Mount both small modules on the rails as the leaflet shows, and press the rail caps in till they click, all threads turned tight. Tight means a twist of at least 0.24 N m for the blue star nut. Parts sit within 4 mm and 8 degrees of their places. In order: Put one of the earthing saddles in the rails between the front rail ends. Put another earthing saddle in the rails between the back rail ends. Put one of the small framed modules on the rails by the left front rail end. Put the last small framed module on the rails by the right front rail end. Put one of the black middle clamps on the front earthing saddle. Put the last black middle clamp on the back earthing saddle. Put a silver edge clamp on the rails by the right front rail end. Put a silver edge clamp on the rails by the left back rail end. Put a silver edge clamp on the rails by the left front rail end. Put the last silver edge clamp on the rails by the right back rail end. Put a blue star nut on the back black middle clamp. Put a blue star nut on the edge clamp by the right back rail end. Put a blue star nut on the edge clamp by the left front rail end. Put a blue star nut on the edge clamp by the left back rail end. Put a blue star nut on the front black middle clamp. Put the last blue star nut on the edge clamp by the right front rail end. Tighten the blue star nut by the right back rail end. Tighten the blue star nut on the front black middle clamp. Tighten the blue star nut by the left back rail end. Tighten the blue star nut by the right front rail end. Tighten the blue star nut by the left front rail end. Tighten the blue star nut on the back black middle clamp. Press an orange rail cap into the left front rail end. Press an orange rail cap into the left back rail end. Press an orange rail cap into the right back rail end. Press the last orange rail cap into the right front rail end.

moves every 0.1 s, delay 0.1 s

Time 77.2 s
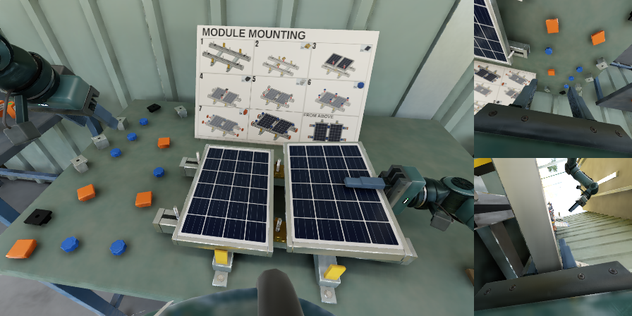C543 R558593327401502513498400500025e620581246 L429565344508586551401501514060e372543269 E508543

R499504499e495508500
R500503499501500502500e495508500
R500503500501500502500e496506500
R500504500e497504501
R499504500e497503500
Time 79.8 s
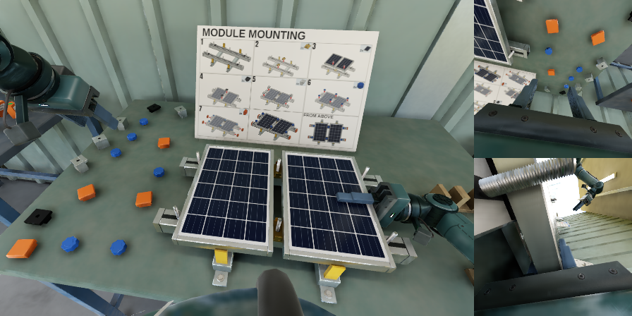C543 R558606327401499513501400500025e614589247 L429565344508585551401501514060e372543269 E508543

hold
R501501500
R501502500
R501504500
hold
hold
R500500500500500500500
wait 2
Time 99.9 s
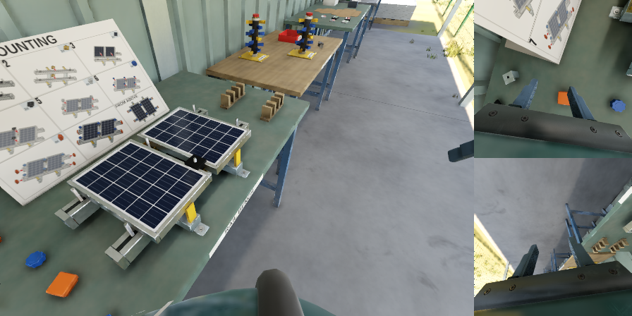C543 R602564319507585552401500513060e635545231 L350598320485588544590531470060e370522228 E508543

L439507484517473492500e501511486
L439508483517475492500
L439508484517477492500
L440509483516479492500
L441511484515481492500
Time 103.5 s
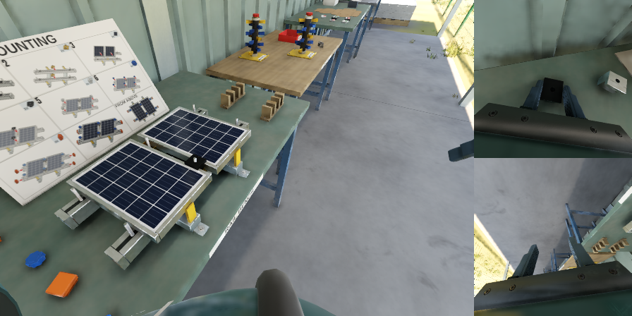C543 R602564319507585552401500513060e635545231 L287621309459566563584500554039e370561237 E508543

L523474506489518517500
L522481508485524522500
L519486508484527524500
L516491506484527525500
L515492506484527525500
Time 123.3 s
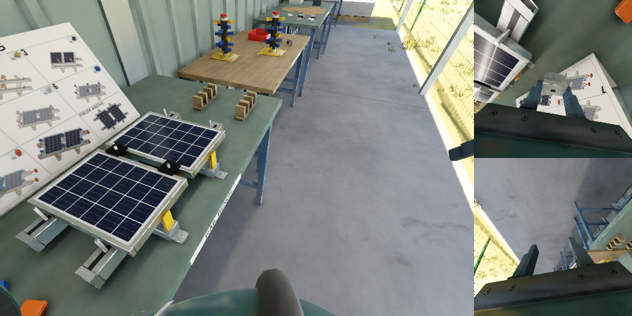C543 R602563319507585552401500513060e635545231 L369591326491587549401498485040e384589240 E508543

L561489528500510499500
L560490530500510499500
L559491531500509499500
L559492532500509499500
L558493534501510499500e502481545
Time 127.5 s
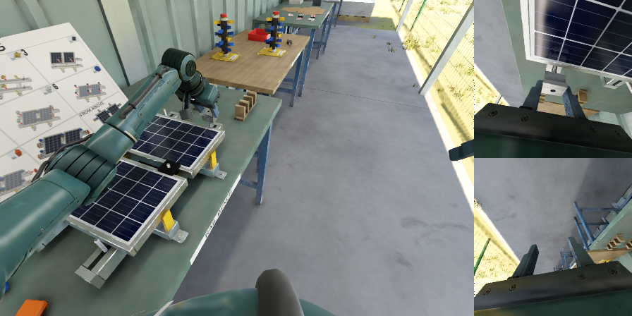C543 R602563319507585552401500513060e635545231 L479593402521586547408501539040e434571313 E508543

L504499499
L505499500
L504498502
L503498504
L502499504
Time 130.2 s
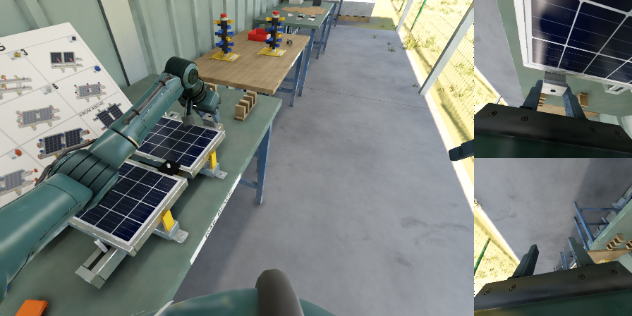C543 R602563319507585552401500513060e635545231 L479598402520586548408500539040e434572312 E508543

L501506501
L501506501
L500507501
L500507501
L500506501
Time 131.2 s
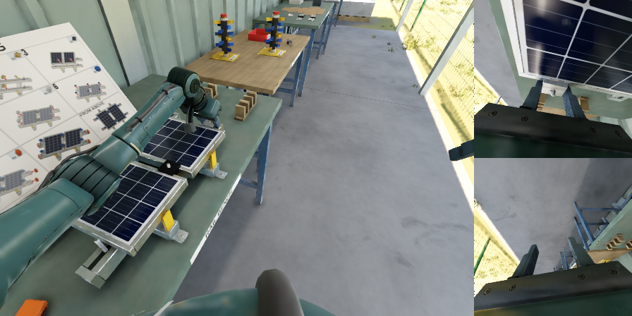C543 R602563319507585552401500513060e635545232 L479603402520585548408500539040e435575311 E508543

hold
hold
L500501501
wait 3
L500500500
hold
hold
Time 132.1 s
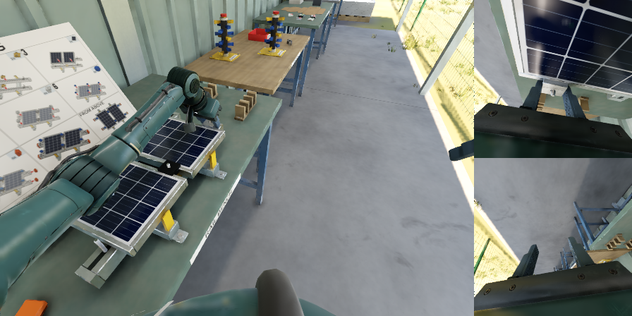C543 R602563319507585552401500513060e635545231 L479603402520585548408500539040e434575311 E508543

hold
L500501500500500500514
L500503501
L500504501
L501503500
hold
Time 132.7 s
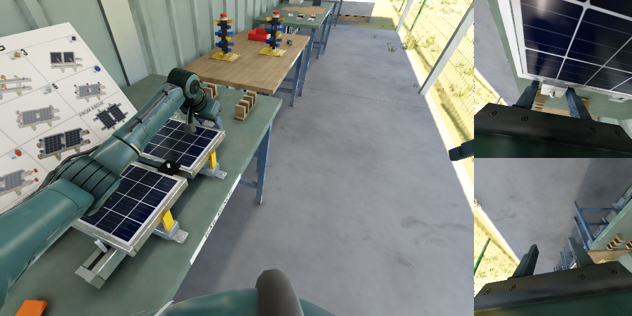C543 R602563319507585552401500513060e635545231 L479604402520585548408500539054e435575311 E508543

hold
hold
L497488496
L491477489500500500506
L477474475
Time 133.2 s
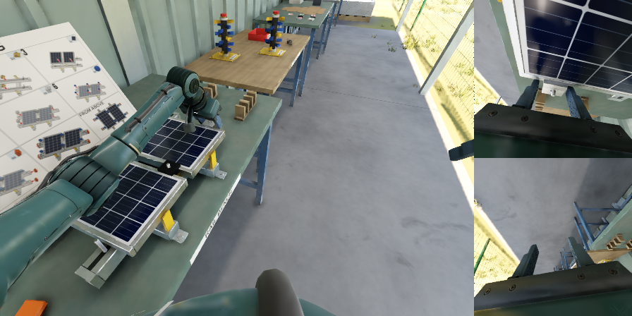C543 R602563319507585552401500513060e635545231 L479601401520585548408500539054e434575311 E508543

L465481462
L456488455
L454494453499500500500
L453498452497500500500
L452499452496500501500
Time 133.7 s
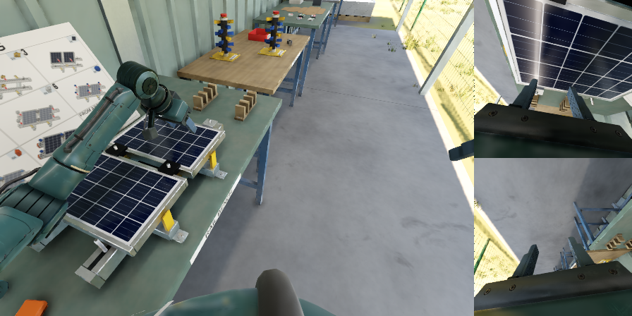C543 R602563319507585552401500513060e635545231 L459593380520585548408500539060e413581300 E508543

L451500452495500501500
L451501453495500502500
L450501453495500502500
L450502453495500502500
L451503455494500502500
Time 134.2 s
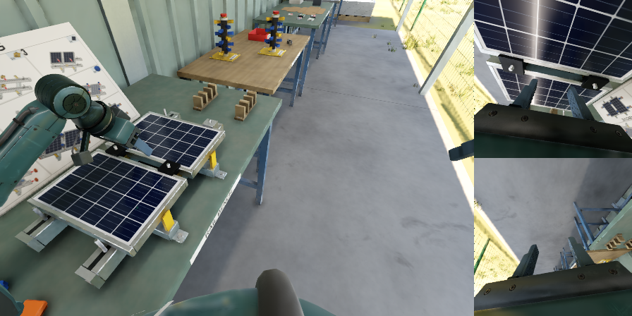C543 R602563319507585552401500513060e635545231 L434593356518589542408500539060e389580280 E508543

L455503458494500502500e469479452
L457502460495500502500e480490454
L457503460495500502500e491504456
L454504459494500502500e500515458
L451504457494500502500
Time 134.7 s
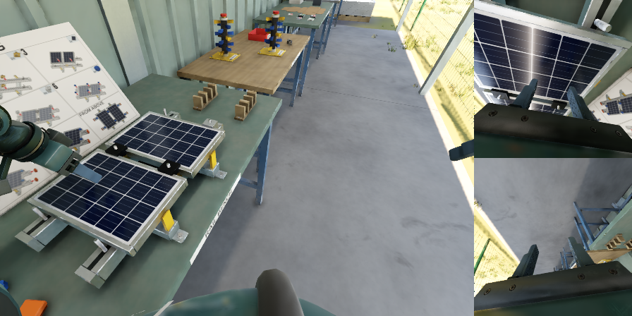C543 R602563319507585552401500513060e635545231 L411595334514593534408500539060e375573255 E508543

L448505455493499502500e502508456
L446505454493499503500e497493453
L446505455493499503500e496486454
L446505456494500503500e501490459
L446505456494500503500e506497466
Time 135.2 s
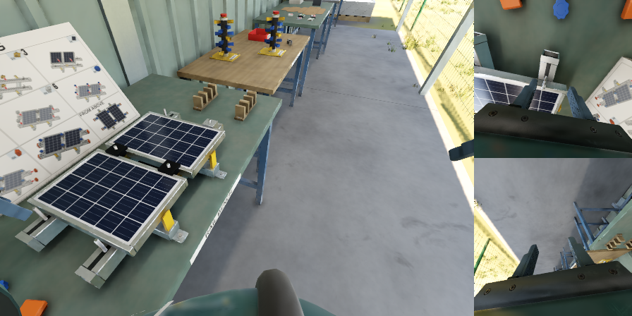C543 R602563319507585552401500513060e635545231 L384597311510597524408500538060e376575232 E508543

L446506456493499503500e507500473
L446507456493499502500e507500477
L445507456494499502500e505497480
L445506456494500503500
L445507456494500503500
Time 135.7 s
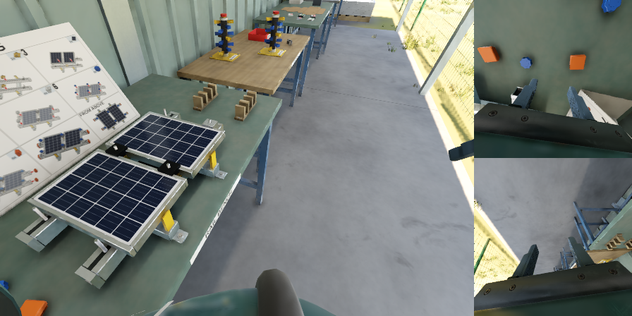C543 R602563319507585552401500513060e635545231 L357600289506599514408501538060e379574218 E508543

L444507458494499503500
L443508458495499502500
L443509459495500502500e496491500
L443510459495500502500
L444511461496499503500
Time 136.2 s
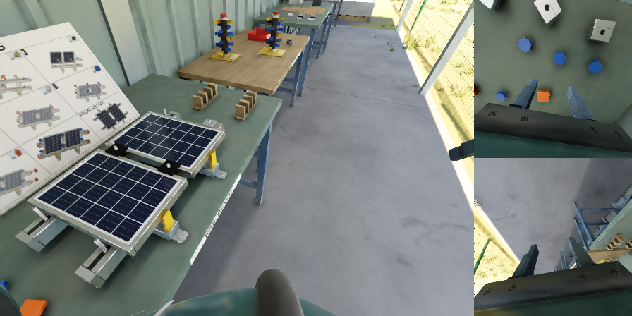C543 R602563319507585552401500513060e635545231 L328603268503600505408501538060e378570214 E508543

L444512463496499503500
L451513468e490490520
L463513476498500501500e491493521
L477512485
L489507492
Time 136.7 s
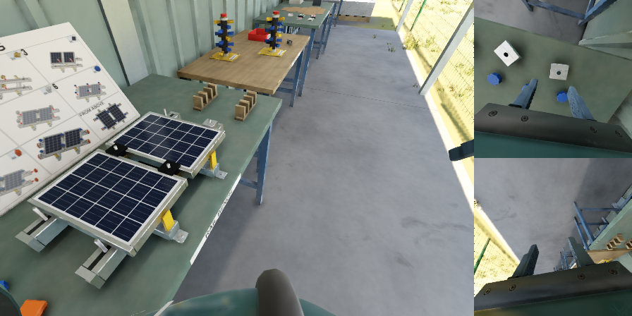C543 R602563319507585552401500513060e635545231 L305609253501600501407501538060e373563222 E508543

hold
hold
hold
hold
L498513498500495500500
L497525498500490501500
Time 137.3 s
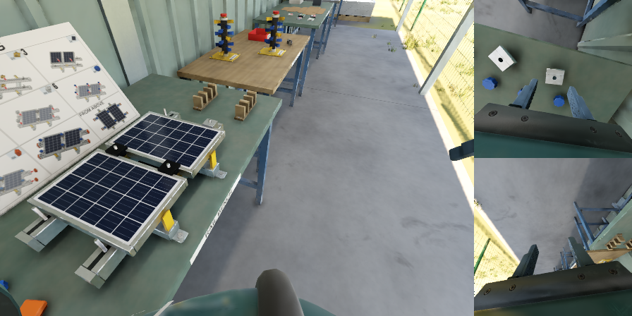C543 R602563319507585552401500513060e635545231 L303610252500600500407500537060e372563224 E508543

L498530499500492501500
L499526499500496500500
L499516499
L500507500
L500502500
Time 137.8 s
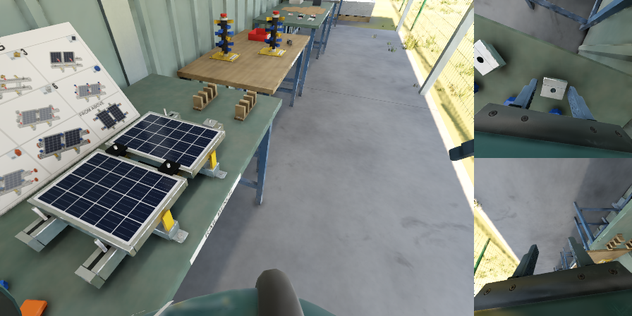C543 R602563319507585552401500513060e635545231 L302622251500600500404500528060e373566226 E508543

hold
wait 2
L500500500500500500460
L500500500500500500460
L500500500500500500460
L500500500500500500460
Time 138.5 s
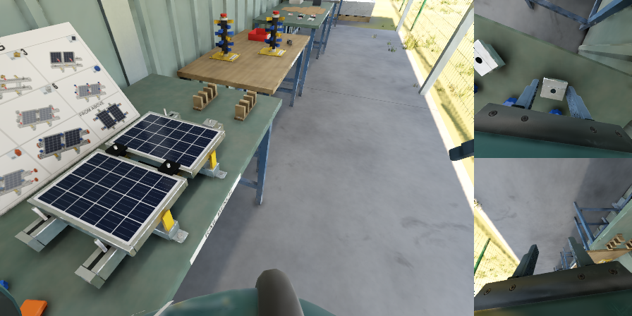C543 R602563319507585552401500513060e635545231 L302623251500600500404500528050e373567226 E508543

L500500500500500500460
hold
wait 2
L500492500
L500483500
L500475501
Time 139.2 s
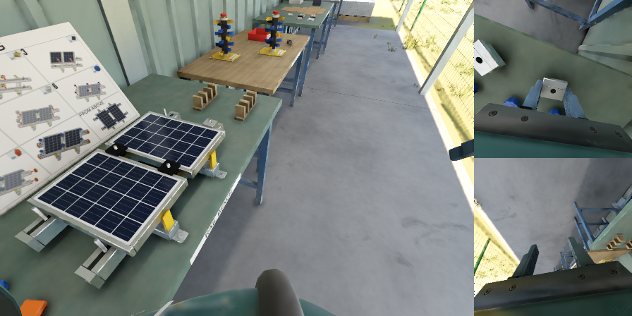C543 R602563319507585552401500513060e635545231 L303622251500600500404500528040e373566226 E508543

L500471501
L500475501
L500482500
L500491500
hold
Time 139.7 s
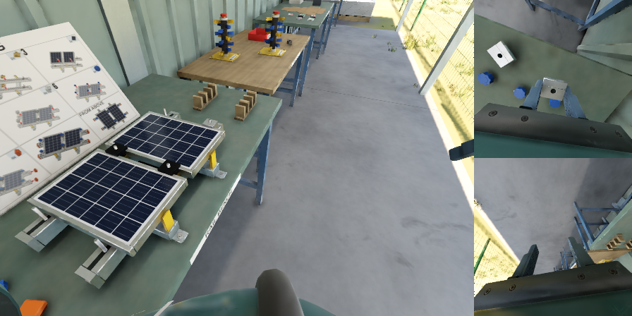C543 R602563319507585552401500513060e635545231 L302610251500600500404500528040e372562224 E508543

hold
hold
B502499503
B508495513
B517490528
L501499500 B526486544
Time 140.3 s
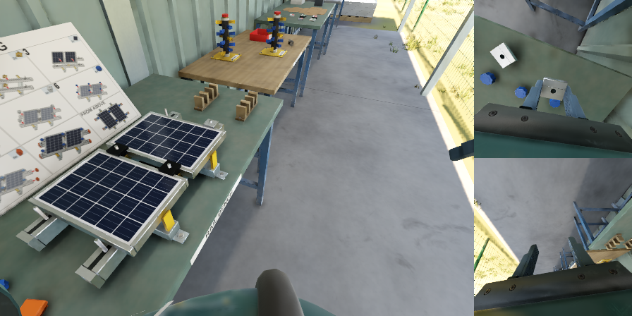C543 R602563319507585552401500513060e635545232 L303609252500600500404500528040e372562225 E508543

B534482556
B540479566
B544477572
B546477576
B546477575
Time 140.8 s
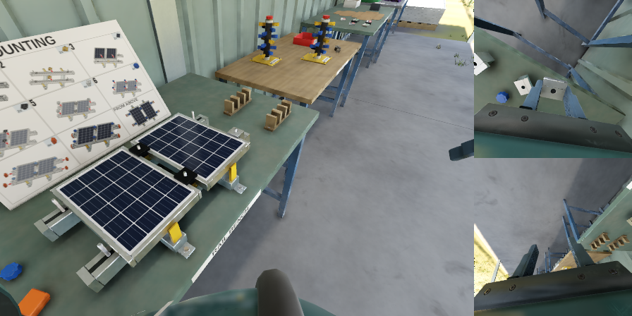C543 R602563319507585552401500513060e635545232 L303609251500600500404500528040e372562224 E508543

B544478572
B540480565
B533483555
B525487543
B517491529
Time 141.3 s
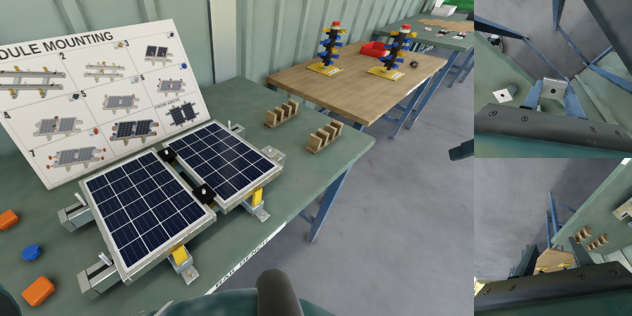C543 R602563319507585552401500513060e635545231 L302609251500600500404500528040e372562224 E508543

B508495514
hold
hold
hold
hold
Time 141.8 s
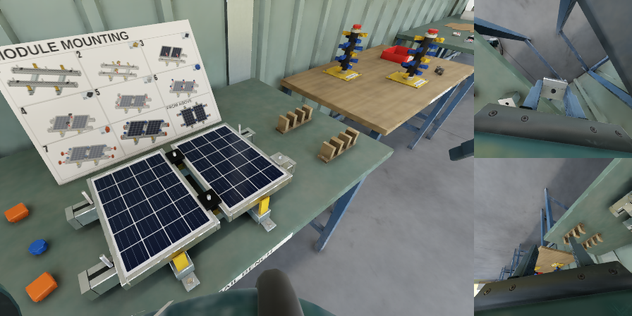C543 R602563319507585552401500513060e635545232 L303609251500600500404500528040e372562224 E508543

hold
hold
L511498507
L524495516
L537492525500497500500
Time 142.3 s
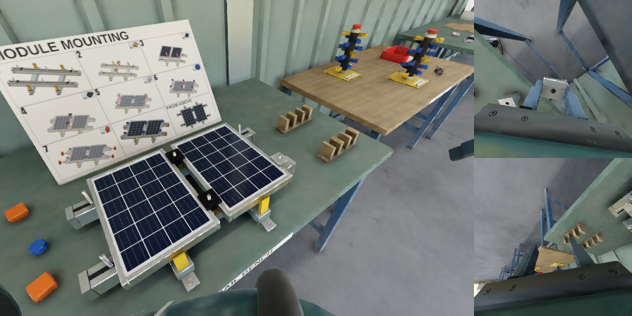C543 R602563319507585552401500513060e635545231 L304609252500600500404500528040e373563223 E508543

L546489531500492500500
L551488534500483500500
L553486535500473499500e508514496
L552486535501466499500e503505497
L552487534501463499500e500498498
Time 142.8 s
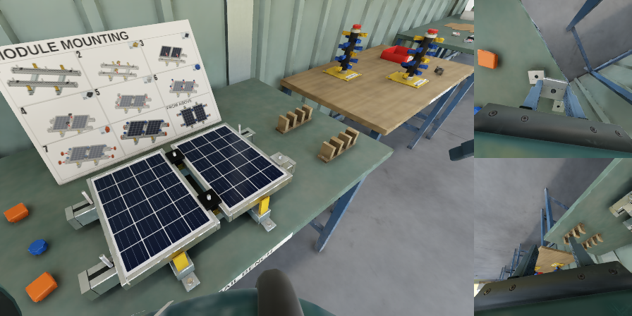C543 R602563319507585552401500513060e635545231 L327603268499600500400499505040e378573218 E508543

L550488533500461500500e497494501
L548488532500460500500e494491505
L547490531500460499500e493493510
L545491531501460499500e492491513
L544491531500459500500e491489516
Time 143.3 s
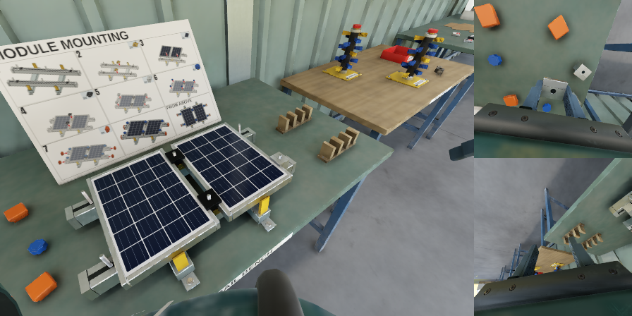C543 R602563319507585552401500513060e635545231 L352597284499600500419499441040e376570219 E508543

L544492531500459500500e491490521
L545492531500460500500e491492525
L545492531501460500500e491491529
L546493532501459500500e491487532
L547494534501459500500e490478535
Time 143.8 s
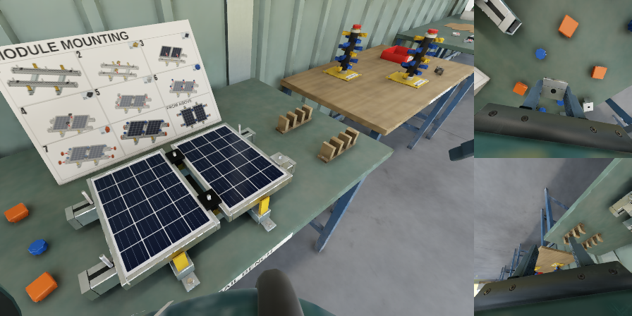C543 R602563319507585552401500513060e635545231 L375593300500600500478500402040e372565230 E508543

L549494536500461500500
L551495536500462500500
L551497536501466500500
L548500534501471500500
L538503527501481499500
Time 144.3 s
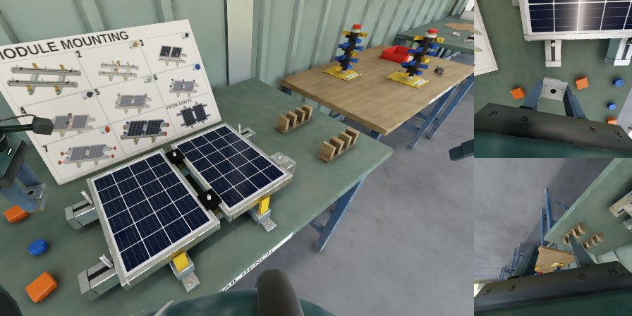C543 R602563319507585552401500513060e635545231 L401591318499600499544500410040e368547252 E508543

L527504519501489499500
L514503510
hold
L500500501
hold
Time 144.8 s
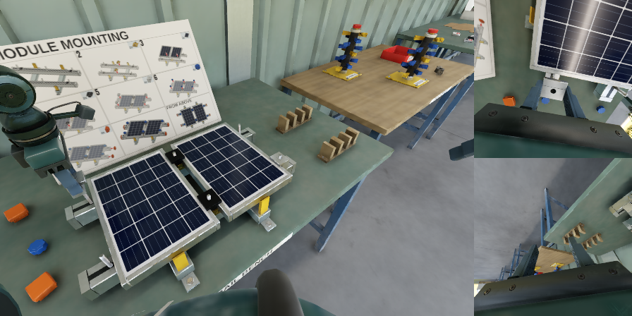C543 R602563319507585552401500513060e635545231 L413592326500600500560500420040e370533264 E508543

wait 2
L500501500
L500502501
L500503501
L501504501
L501505500500499500500
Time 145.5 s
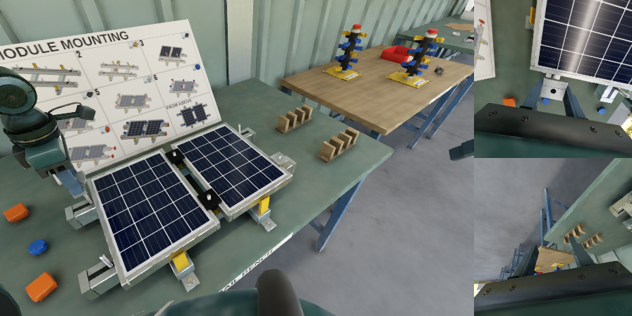C543 R602563319507585552401500513060e635545231 L413593327500600500560500420040e371533265 E508543

L500505500
L500505500
L500505500
L500505500
L500505500
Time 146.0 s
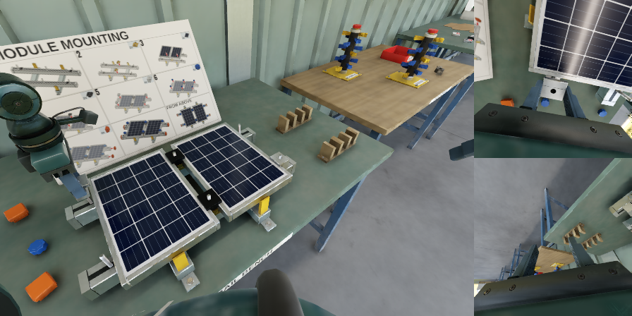C543 R602563319507585552401500513060e635545231 L413596327500600500560500420040e371533265 E508543

L500505500
L500505500
L500505500
L500505500
L500506500
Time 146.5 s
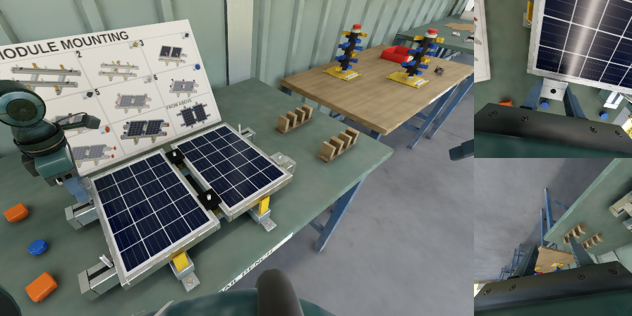C543 R602563319507585552401500513060e635545231 L413599327500600500560500420040e371533265 E508543

L500508500500500500500
L500497501
hold
hold
hold
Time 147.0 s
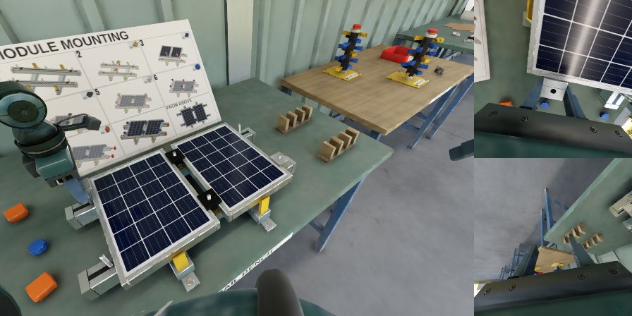C543 R602563319507585552401500513060e635545232 L413599327500600500561500420040e371533266 E508543

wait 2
L500501500
L500503500
L500505500
L500506500
L501506500
L500505500
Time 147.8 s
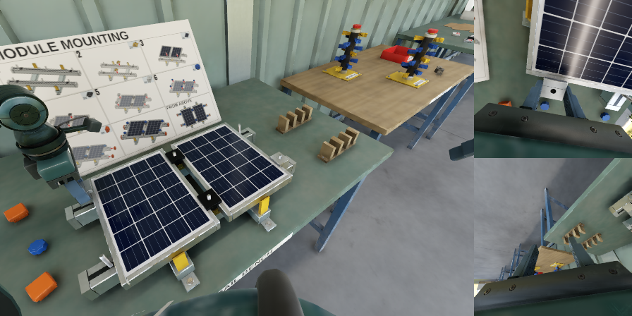C543 R602563319507585552401500513060e635545231 L413601327500600500561500420040e371534265 E508543

L500505500
L500505501
L500506500
L500505500
L500506500
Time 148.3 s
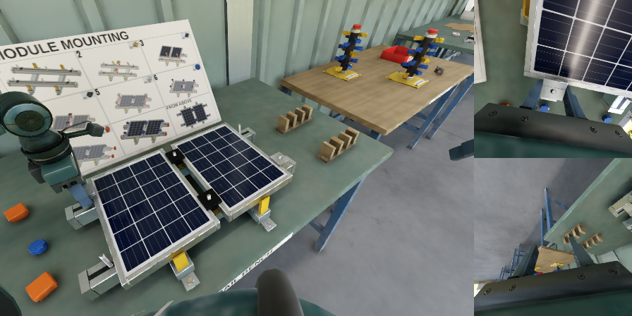C543 R602563319507585552401500513060e635545232 L413603327500600500561500420040e371533266 E508543

L500506500
L500505500
hold
hold
L500500501500500500500
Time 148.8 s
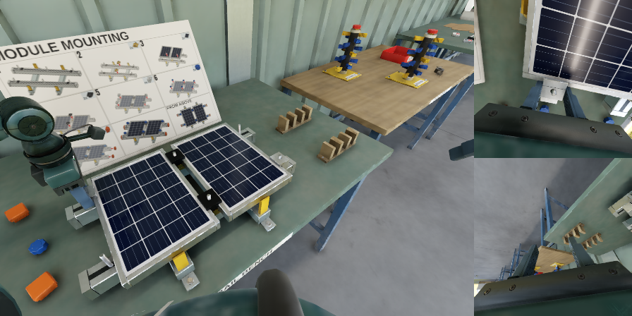C543 R602563319507585552401500513060e635545232 L413605327500600501561501420040e371534266 E508543

hold
hold
hold
L500500500
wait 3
L500500500500500500514
L500502500
